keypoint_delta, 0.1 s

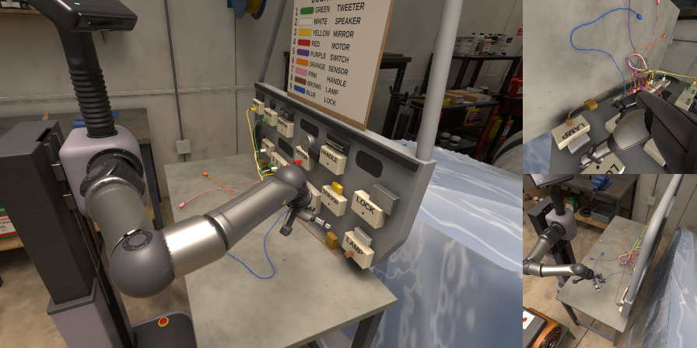R 153 435 544, 76 65 3, -39 42 82, 59, tips 13 -10 103, 13 87 105, 5 36 62, -8 34 55. Base. Camera 673, 1 48 88, 100 -3 0

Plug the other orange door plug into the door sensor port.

R501500499497503504501499497t500500500i500502499m500500500r500500500 B498504509
